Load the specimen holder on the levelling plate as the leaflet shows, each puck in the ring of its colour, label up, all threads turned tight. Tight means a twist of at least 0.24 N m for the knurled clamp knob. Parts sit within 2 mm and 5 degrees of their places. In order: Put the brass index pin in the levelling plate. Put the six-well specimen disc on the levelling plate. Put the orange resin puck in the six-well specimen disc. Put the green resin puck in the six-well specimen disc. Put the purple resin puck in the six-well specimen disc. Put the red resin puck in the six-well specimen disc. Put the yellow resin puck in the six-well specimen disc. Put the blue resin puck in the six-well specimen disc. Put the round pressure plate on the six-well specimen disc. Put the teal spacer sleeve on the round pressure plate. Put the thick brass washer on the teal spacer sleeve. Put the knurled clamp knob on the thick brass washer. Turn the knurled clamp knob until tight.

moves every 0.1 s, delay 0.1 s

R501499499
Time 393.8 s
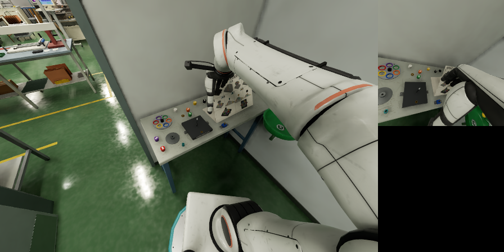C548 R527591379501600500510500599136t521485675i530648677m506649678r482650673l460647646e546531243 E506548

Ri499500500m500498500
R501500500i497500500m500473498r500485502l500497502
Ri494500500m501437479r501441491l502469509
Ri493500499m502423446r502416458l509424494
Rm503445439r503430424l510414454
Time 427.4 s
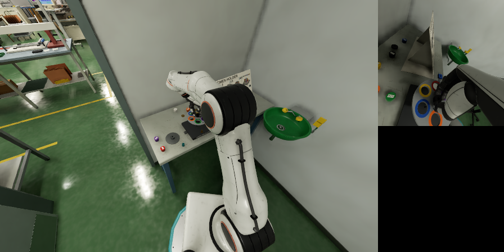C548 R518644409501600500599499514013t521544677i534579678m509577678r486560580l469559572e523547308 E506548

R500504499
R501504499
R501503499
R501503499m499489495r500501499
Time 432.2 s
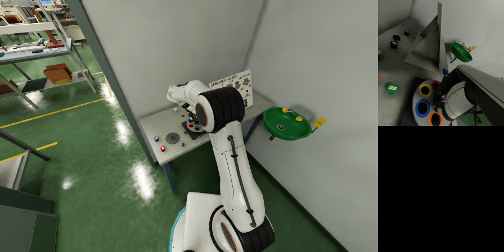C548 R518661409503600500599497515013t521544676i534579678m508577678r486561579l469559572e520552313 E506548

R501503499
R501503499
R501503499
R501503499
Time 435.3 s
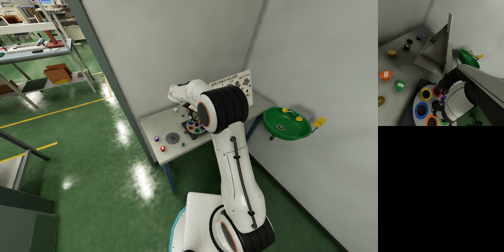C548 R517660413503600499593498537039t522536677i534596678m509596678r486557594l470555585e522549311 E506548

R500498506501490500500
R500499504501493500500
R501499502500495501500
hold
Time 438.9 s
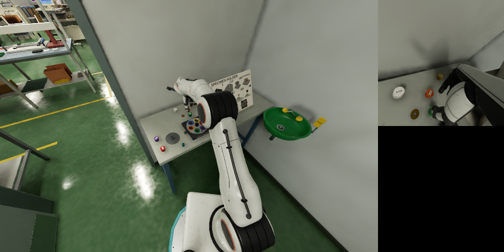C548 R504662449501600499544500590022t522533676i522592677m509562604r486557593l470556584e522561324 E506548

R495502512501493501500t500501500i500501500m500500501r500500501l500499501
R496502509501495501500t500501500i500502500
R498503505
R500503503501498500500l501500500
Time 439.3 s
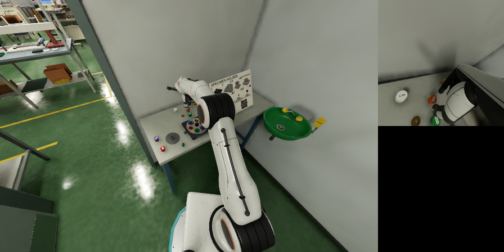C548 R501663454500600499536500593021t521536676i522595678m509562605r486557594l469555585e522565327 E506548

R500504502
hold
R501500499
hold
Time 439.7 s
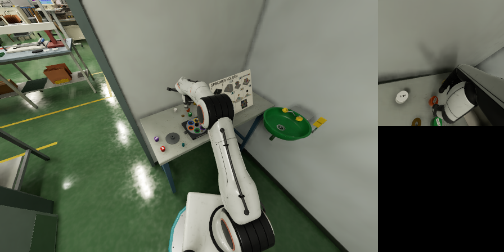C548 R501665456501600500534500594022t521536677i522597678m509562605r486557594l470555585e522567328 E506548

hold
hold
R500504499
R500510498
R501513498
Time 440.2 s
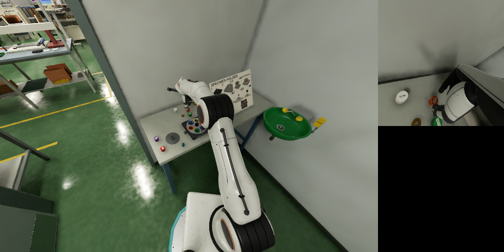C548 R501666456500600500534500594022t521536677i522597678m509562605r486557594l470555585e522567329 E506548

R501511499500500501500
R501510499
R501507499
R501503499
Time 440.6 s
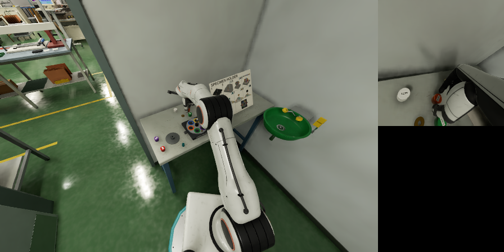C548 R501671455500600500534500594022t521536677i522597678m509562605r486557594l470555585e522569330 E506548

hold
hold
hold
Rt500505500i499496500
hold
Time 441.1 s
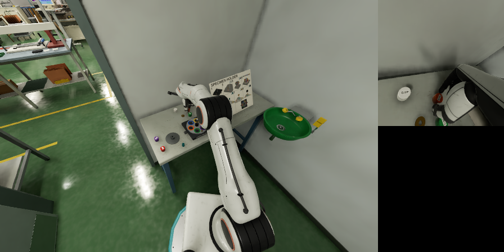C548 R501672455500600500534500594022t521536677i522597678m509562605r486557594l470555585e522569330 E506548

Rt500505500i500496500
Rt500504500i500495500m500500501
Rt500504500i500495500
Rt500504500i500495500
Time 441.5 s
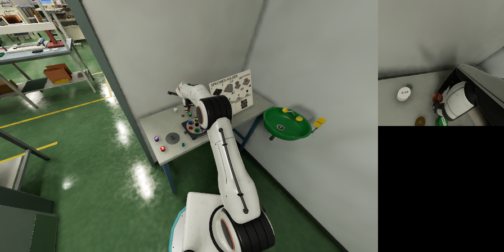C548 R501672455500600500534500594013t521542677i521592678m509562605r486557594l470555585e522569330 E506548

Rt500501499i500498499
Rt501505498i501495498m500500497r500500498l500500498
Rt501509497i502491497m500499495r500500496l501500496
Rm500499495r500500496l501501496
Ri501492498m500500495r500500496l501501496
Rm500500495r500500496l501501496
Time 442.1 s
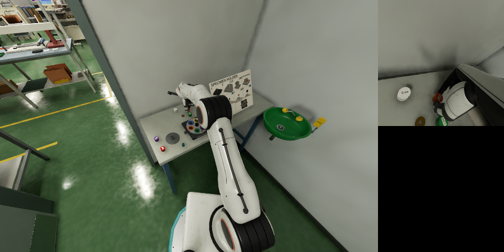C548 R501672455500600500534500594011t522543676i522590678m509561601r486557590l470556581e522569330 E506548

Rm500500496r500501496
Rm500500496r500501496l500501497
Rm500500496r500501496l500501497
R499496497500499500500
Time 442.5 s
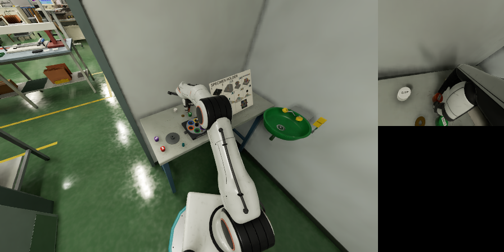C548 R501672455500600500534500594011t522543676i522590678m509561596r486557586l470557577e522569330 E506548

R497491493500496500500m500500496r500501496l500501497
R493488486500492500500
R488490478500488500500m500501497r499502498l500501498
R483492472500484500500
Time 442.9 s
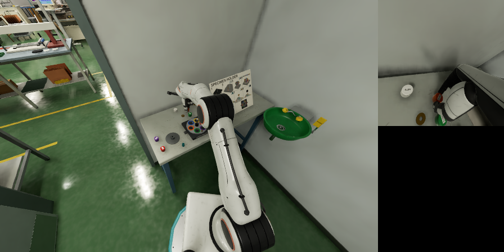C548 R499669452500600500528500596011t522543676i522590678m510562591r486558581l469558573e522565327 E506548

R481494470500483500500m500502499r499502499l500501499
R482494470500483501500
R482495470500482501500
R485495470499482501500
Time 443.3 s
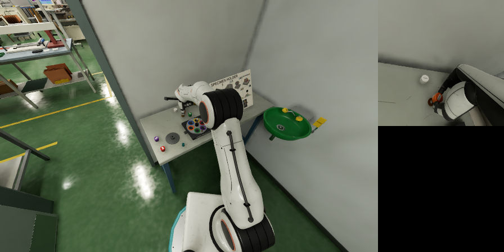C548 R491667440501600500504500600012t522543676i522590678m510563589r485560580l469560572e523556319 E506548

R489495471499483501500
R495495473499483501500
R502496475499484501500
R506496478499486501500
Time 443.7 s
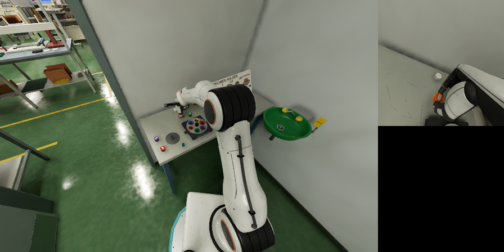C548 R486665428501600501477500597012t522543676i522590678m510564589r485560580l469560572e526549312 E506548

R510496480499487501500
R513496482499487501500
R516496482499487501500
R519495481499487501500
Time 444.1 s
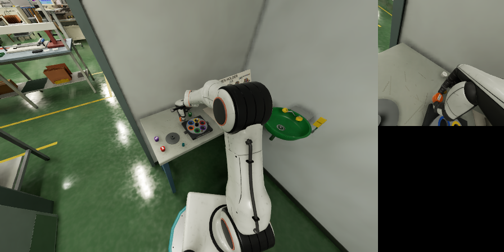C548 R490664418501600501455500589012t522544676i522590678m510564589r485560580l469560572e531543306 E506548

R521495480499486501500
R523495479499485501500
R524496478499484501500
R522496479500485501500
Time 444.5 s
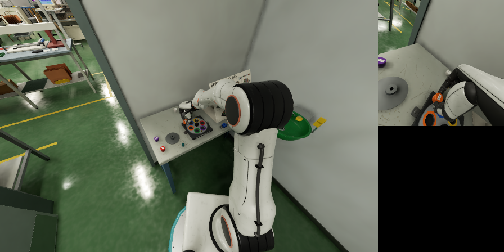C548 R499662409501600501437500577012t522544676i522590678m510564589r485560580l469560572e537540301 E506548

R519498482499487501500
R514501487499490500500
R509504492499494500500
R504503496
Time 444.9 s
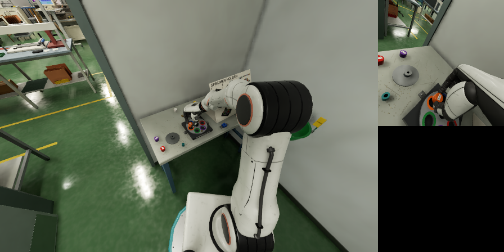C548 R506662403500600501425499566012t522544676i522590678m510564589r485560580l469560572e540539300 E506548

hold
R501499499499500500500
hold
hold
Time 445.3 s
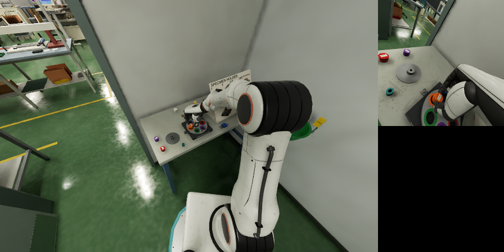C548 R507663402500600500423500564012t522544676i522590678m510564589r485560580l469560572e540540300 E506548

hold
hold
R501501499
R501503499
R500504499
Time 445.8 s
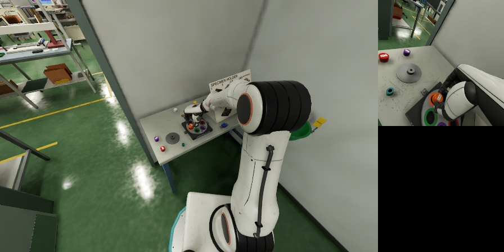C548 R507664402500600500423500564012t522544676i522590678m510564589r485560580l469560572e540540301 E506548

R500504499
R501504499
R501503499
hold
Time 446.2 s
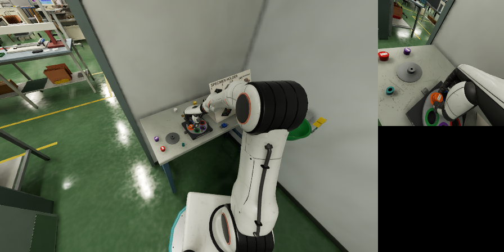C548 R506666402500600499424500564012t522544676i522590678m510564589r485560580l469560572e540540302 E506548

R501501499
hold
hold
R501500499
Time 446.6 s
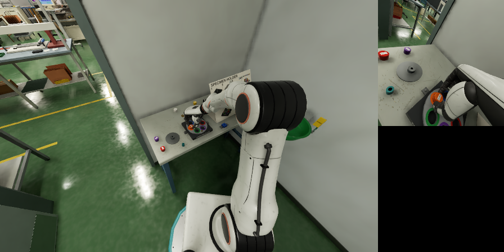C548 R506667402500600500423500564012t522544676i522590678m510564589r485560580l469560572e540541302 E506548

R501501499
R501501498
hold
R501500499
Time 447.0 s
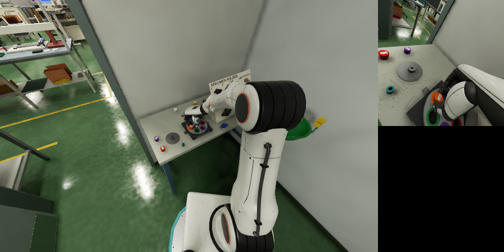C548 R507667402500600500423500564012t522544676i522590678m510564589r485560580l469560572e540541303 E506548

hold
hold
hold
Rt500504499i500496499
R500499499t500501500i500500501
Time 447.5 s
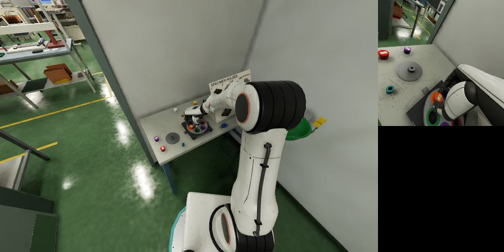C548 R507667402500600500424500564012t522544676i522590678m510564589r485560580l469560572e540541303 E506548

Rt500499500i500501500
Rt500498500i500501500
Rt500497500i500502499
Rt500497500i500503500
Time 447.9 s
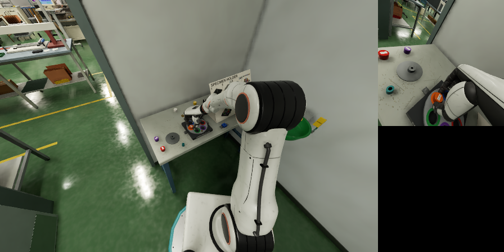C548 R506667402500600500423500564015t522541676i522592678m510564589r485560580l469560572e540541303 E506548

Rt500496500i500503500
hold
hold
Rt501500500
Rt501500500m500499502r501499502l500499502
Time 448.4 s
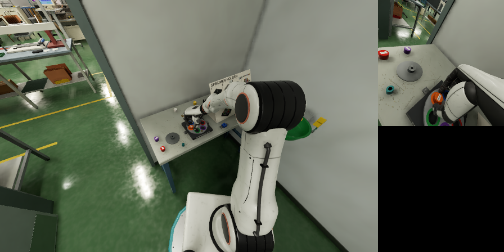C548 R506667402500600500423500564020t522538676i522595678m510564589r485560580l469560572e540541303 E506548

Rt500499500i500501500m500499506r501498506l499499502
R500494499m499499508r501498505l500497507
R499487501500502500500t499499501i500501500m500499505r500499504l500499505
R496484506500506500500m500500503r499499503l501500504
R493487513500511500500m500500503r499499503l501500502
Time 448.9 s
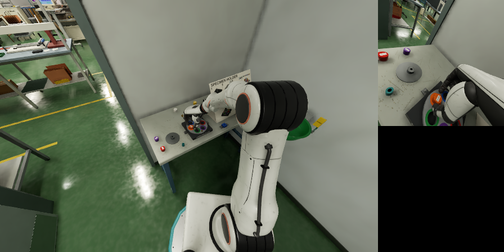C548 R506665403500600500424500565021t522537676i522596678m509562597r487558585l468557578e540540301 E506548

R490492518500515500500r500500503l501500502
R488497520500517500500t500499500m499500503r500500503l501500502
R488498521501517500500m500500503r500500503l501500502
R489499520501517499500m500500503r500500503l500500502
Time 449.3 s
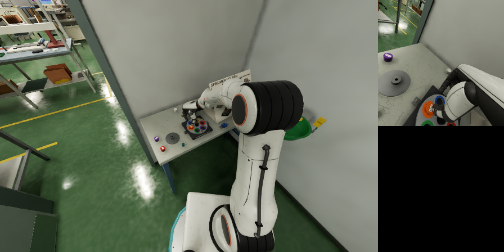C548 R502661410500600499440501580021t521537677i522597678m509562599r486558589l469557581e537540302 E506548

R491499519501516499500m500500503r500500503l500499502
R494499518501515500500m500500503r500500503
R497499518501515500500m500500503l501499501
R501498518502515499500l501499501
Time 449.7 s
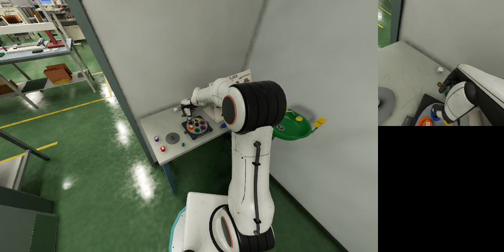C548 R498662419500600499461501592022t521536677i522597678m509561603r486557593l469557583e533543305 E506548

R503499518501515499500
R506499520501515500500
R509500522501517500500
R511500521501517499500
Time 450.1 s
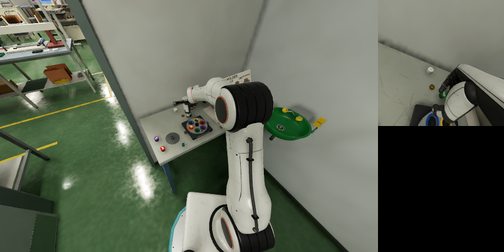C548 R499661430499600499487501599022t521536677i522597678m509561605r486557594l470556584e530547310 E506548

R511500521501517499500
R510500519501515499500
R509502516501512499500
R507505510501508499500
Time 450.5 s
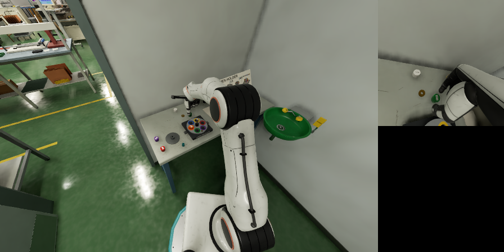C548 R503662438499600500509500600022t521536677i522597678m509561605r486557594l470556584e529550315 E506548

R504507505501505499500
R502505501
hold
R502499499500500499500
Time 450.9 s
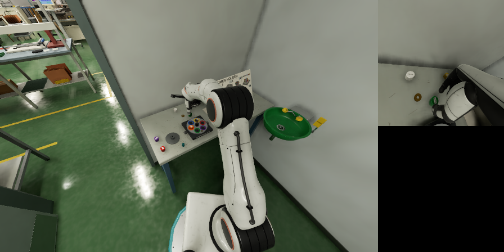C548 R505664441499600500517500599022t521536677i522597678m509561605r486557594l470556584e527553318 E506548

hold
hold
R501505499
R501510498
